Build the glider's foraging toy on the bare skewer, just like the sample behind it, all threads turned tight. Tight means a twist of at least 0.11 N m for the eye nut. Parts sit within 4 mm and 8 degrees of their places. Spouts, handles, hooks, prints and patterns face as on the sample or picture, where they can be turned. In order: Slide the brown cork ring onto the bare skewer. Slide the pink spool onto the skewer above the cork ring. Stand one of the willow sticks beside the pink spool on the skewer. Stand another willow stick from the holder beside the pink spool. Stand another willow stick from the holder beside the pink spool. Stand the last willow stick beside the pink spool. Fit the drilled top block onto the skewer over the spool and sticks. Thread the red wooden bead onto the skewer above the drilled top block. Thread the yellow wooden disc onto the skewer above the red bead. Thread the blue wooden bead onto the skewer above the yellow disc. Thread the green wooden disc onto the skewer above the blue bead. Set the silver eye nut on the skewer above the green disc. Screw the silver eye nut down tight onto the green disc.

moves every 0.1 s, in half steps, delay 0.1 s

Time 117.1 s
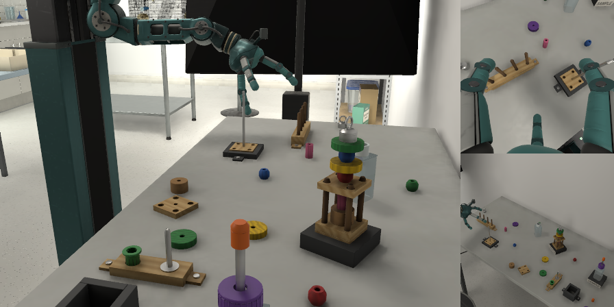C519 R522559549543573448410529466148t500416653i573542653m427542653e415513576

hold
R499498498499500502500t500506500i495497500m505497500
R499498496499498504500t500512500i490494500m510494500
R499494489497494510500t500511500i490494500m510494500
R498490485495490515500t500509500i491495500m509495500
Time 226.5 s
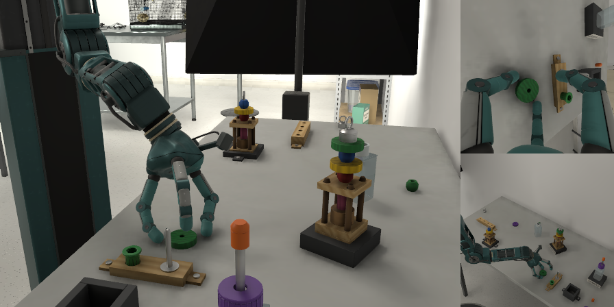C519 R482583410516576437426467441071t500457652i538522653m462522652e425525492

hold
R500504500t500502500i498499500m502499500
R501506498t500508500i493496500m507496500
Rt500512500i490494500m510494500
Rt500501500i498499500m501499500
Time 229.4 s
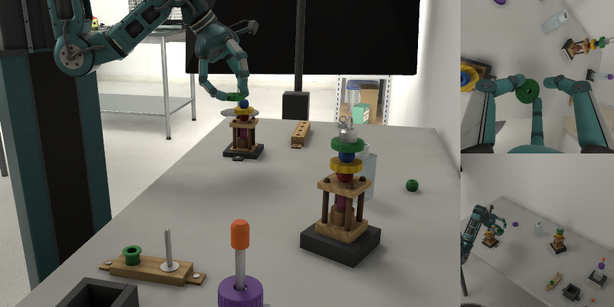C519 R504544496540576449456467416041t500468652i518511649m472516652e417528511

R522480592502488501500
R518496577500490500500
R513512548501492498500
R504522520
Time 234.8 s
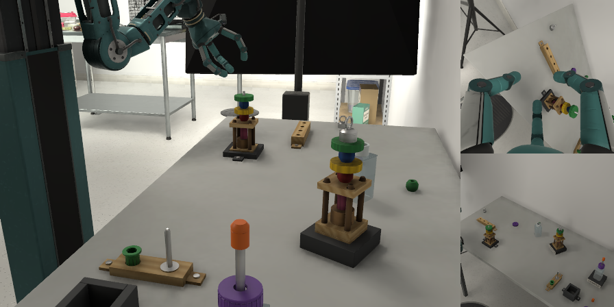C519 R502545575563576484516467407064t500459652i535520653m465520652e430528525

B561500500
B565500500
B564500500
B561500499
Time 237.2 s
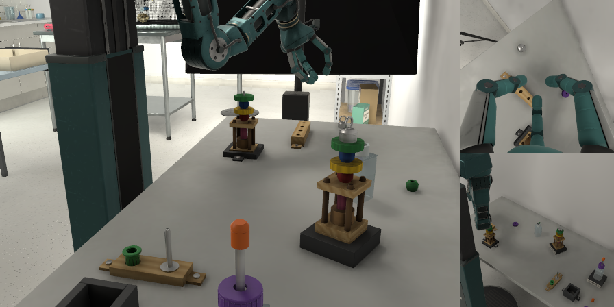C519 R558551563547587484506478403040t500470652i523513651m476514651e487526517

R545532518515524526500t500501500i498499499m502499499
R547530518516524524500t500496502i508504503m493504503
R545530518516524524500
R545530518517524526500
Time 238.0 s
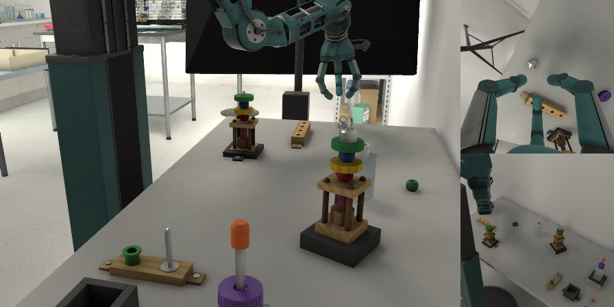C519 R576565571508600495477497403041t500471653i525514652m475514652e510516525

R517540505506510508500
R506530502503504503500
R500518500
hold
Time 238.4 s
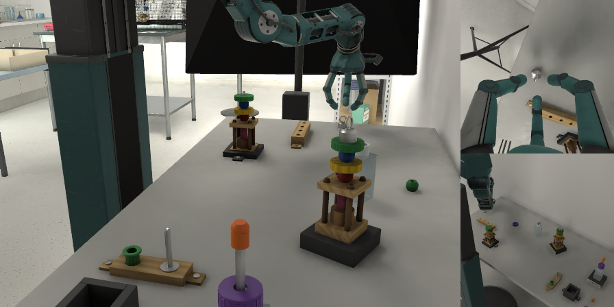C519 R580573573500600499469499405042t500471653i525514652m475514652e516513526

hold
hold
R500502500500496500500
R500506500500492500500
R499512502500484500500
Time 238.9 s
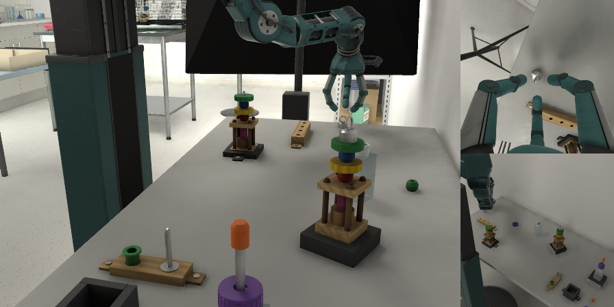C519 R580574573500600499470499405042t500471653i525514652m475514652e516513526

R499516502500478500500
R499522502500472500500
R498528499500472500500
R498532499500478500500
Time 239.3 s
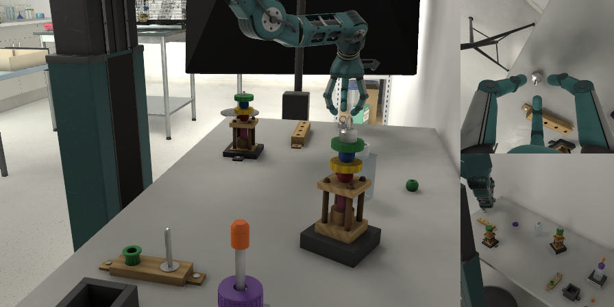C519 R580577573500600499484499401042t500471653i525514652m475514652e518511527

R500534500500488500500
R500532500
R500526500
hold
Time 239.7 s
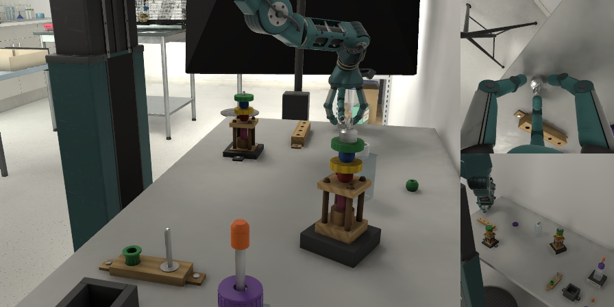C519 R580584573500600499495499400042t500471653i525514652m475514652e522508528

R500504500
R500500500
hold
Rt500503500i498499500m502499500
Rt500506500i496498500m504498500
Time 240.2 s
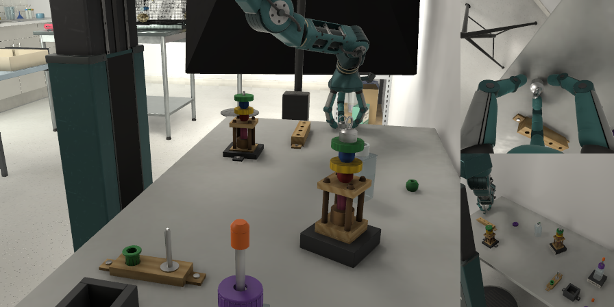C519 R580586573500600499495499400041t500471653i525514652m475514652e522508528

R500502500
Rt500506500i496498500m504498500
Rt500506500i496498500m504498500
Rt500505500i496498500m504498500
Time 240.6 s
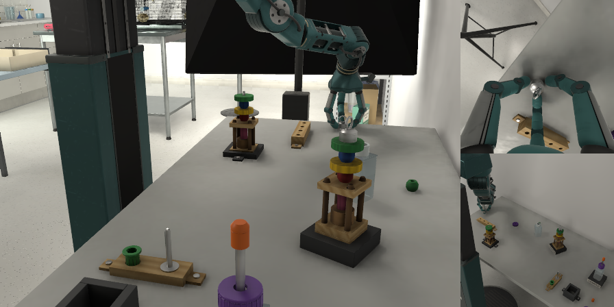C519 R580586573500600499495499400030t500478653i521512652m479512652e522508528

R500500500t500506500i496498500m504498500
Rt500506500i496498500m504498500
R500498500t500501500i496498500m501499500
R500490500t500503498i497498498m503498498
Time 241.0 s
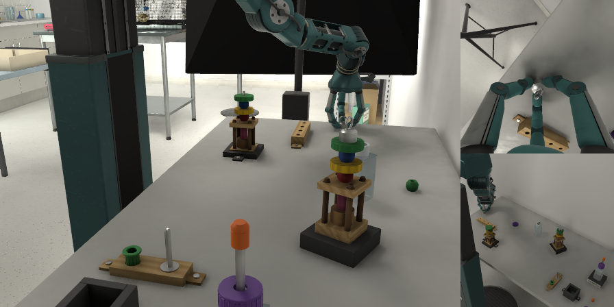C519 R580586573500600499495499400022t500483653i518510653m482510653e522508528

R500478500500498500500t500507496i492495496m509495496
R500462500500492500500t500511495i489494494m513493494
R499450498500484500500t500508496i491495495m510494495
R497440489500476500500
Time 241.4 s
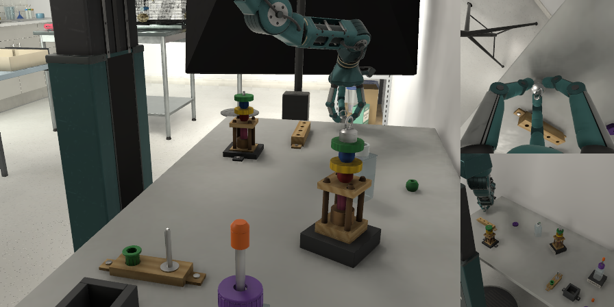C519 R580581573500600499498499400020t500484652i516509652m483510652e521509528

R494438479502470501500
R493444475502470501500t500508496i490494495m511494494
R492454477500474500500t500510496i489494495m512493494
R495468484498482501500t500511495i487493494m513492493
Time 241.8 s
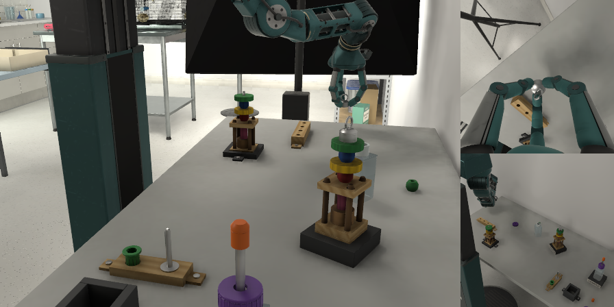C519 R579569569501600500518500402019t500484652i516509652m483510652e521510525

R497482491499490502500
R499490496
R501498498500498500500
hold
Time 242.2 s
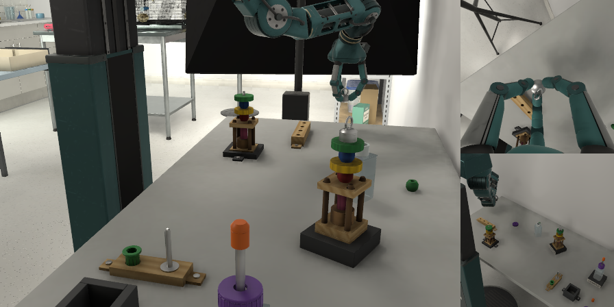C519 R578565567500600500525500403019t500484652i516509652m483510652e521510524

R500500500
hold
R500490500e500490500
R500474500e502474501
R500458500e502460501
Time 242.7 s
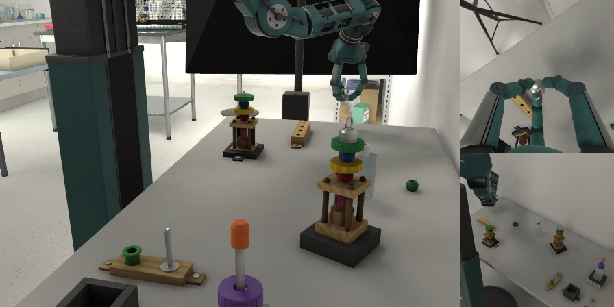C519 R578565567500600500525500403019t500484652i516509652m483510652e521509524

R500448500e500454500
R498444499e502452501
R500446500e502452501
R500454500e500454500
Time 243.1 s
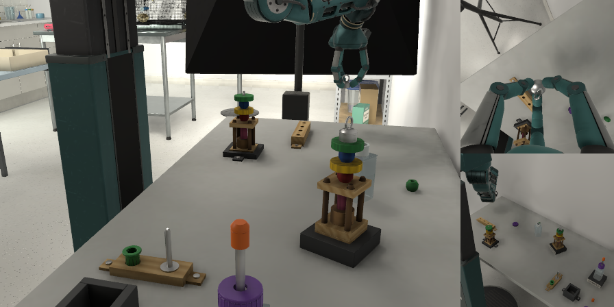C519 R578554567501600500525500403019t500485652i516509652m483510652e521500524

R500458500e500454500
R498466499e500454500
R498480499e500470500
hold
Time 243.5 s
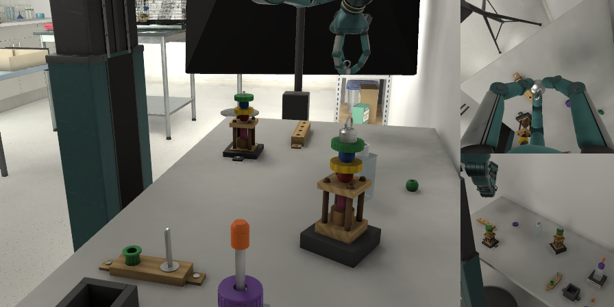C519 R578545567501600500525500403019t500485652i516509652m483510652e521491524

R500500500
hold
hold
hold
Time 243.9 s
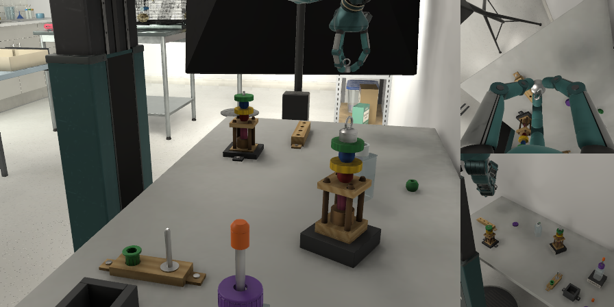C519 R578545567501600500525500403019t500484652i516509652m483510652e521489524

B497500496
B489500487
B479500474
R496498499 B468501462
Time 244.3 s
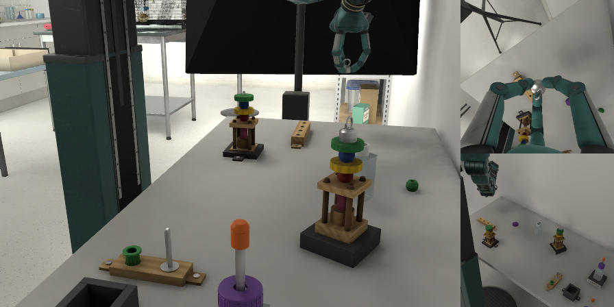C519 R577545565500600500523500403019t500484652i516509652m483510652e520489524

B459502451
R494496498 B451503441
B445503434
B439504427
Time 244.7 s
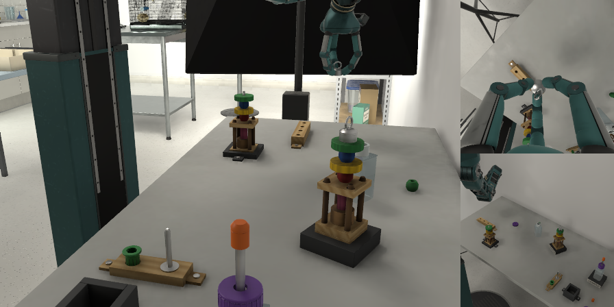C519 R567545552501600500509500400019t500485652i516509652m483510652e507489520

B434505422
R498498501 B431505418
B431505420
B433505420
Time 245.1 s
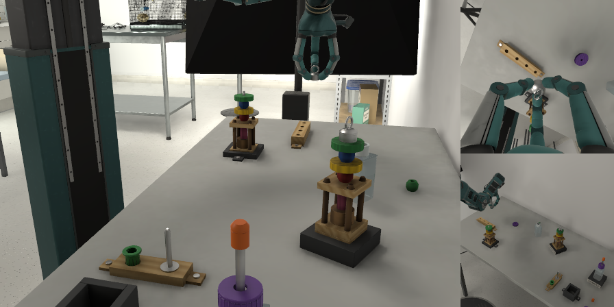C519 R549545536500600500486500401019t500485652i516509652m483510652e483489519

B434505421
B438505426
B443504434
B450503442
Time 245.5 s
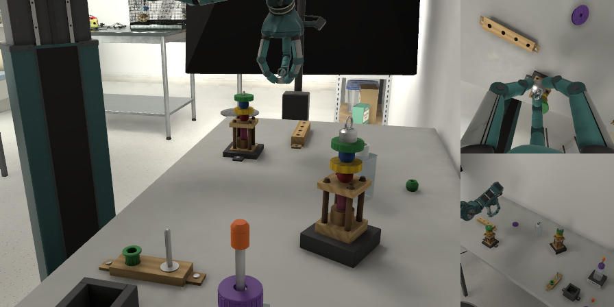C519 R528545525501600500464500407019t500485652i516509652m483510652e460489523

B459503453
R504502499 B468502461
B478501475
R505502497 B488501488
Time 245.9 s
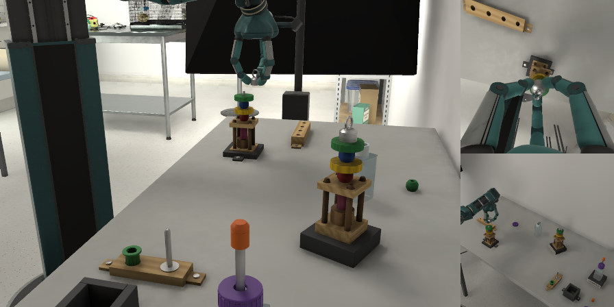C519 R514545521501600499452500412019t500485652i516509652m483510652e445489528

R504502499
hold
hold
hold
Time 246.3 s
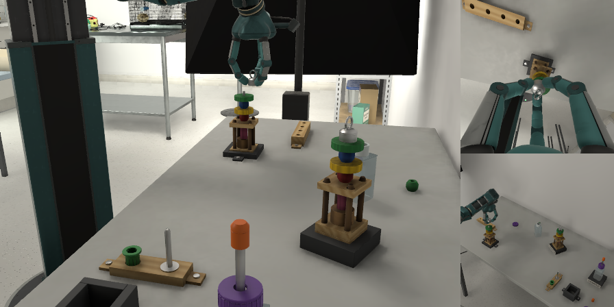C519 R513545522500600499451500413019t500485652i516509652m483510652e443489530

hold
Rt500510496i487494493
Ri487494493
Ri487494494
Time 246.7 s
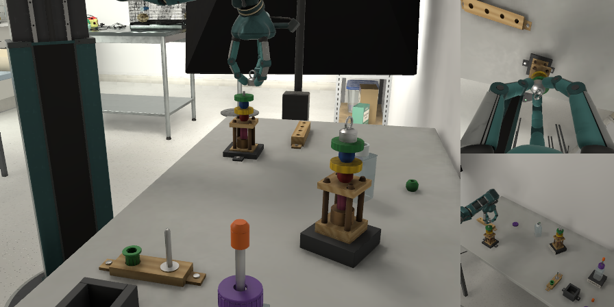C519 R513545521500600499451500413019t500484652i516509652m483510652e443489529

Ri487494494
Ri487494494
Ri487494493
R498498501500498500500i487494493
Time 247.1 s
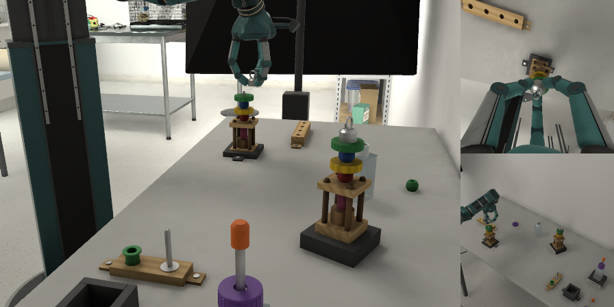C519 R513545521500600500451500413019t500484652i516509652m483510652e442489529

R496494501500494500500i487494494
R492490498500486500500t500510495i487494494
R489488496500480500500i487494494
R485488495500474500500i487494494
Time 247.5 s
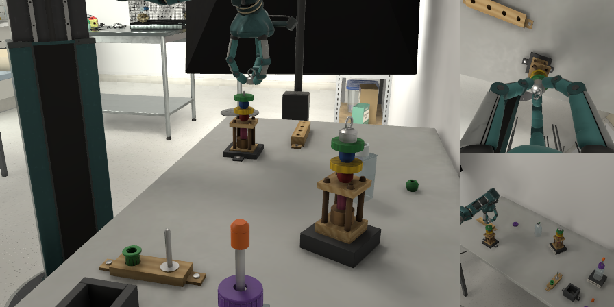C519 R512544521500600499457500410019t500484652i516509652m483510652e443489529

R482490497500472500500i487494493
R482500497500472500500i487494494
R486510498500478500500i487494494
R492518500499486502500i487494494
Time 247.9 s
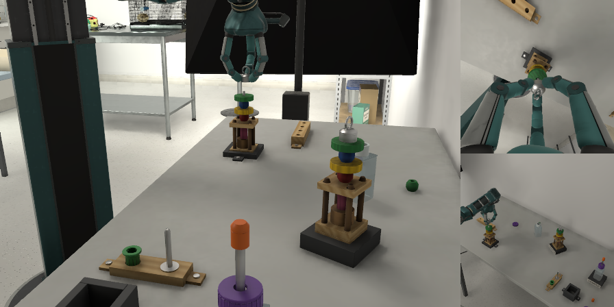C519 R508543520501600500475500403019t500485652i516509652m483510652e443489528

R496518499i487494494
R500512500i487494494
Ri487494494
Ri487494493
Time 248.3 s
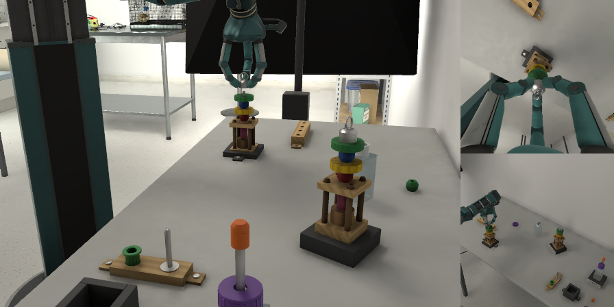C519 R508546520500600499479499402019t500485652i516509652m483510652e443489528

Ri487494493
Ri487494494
R500504500i487494494
R500510500i487494494
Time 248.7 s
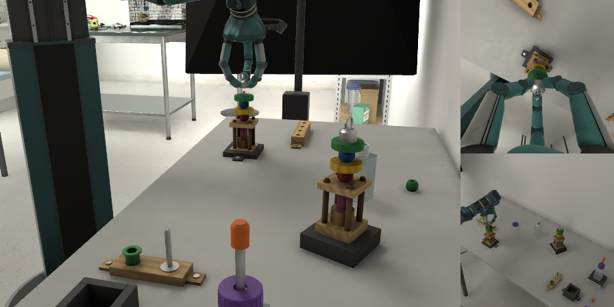C519 R508546520500600499479499402019t500485652i516509652m483510652e443489528

R498514499i487494494
R498512499i487494494
R500512500501498498500i487494494
R500508500i487494494
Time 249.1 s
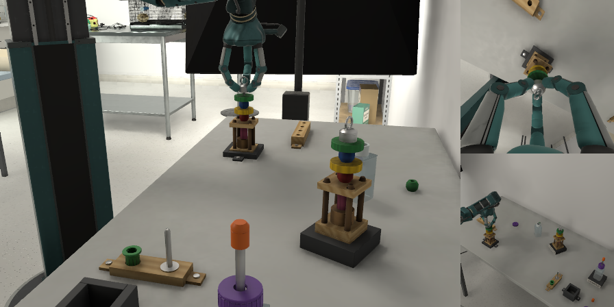C519 R508549520500600499479499402019t500485652i516509652m483510652e443489528

R500506500i487494494
Ri486494494
Ri486494493
Ri486494493
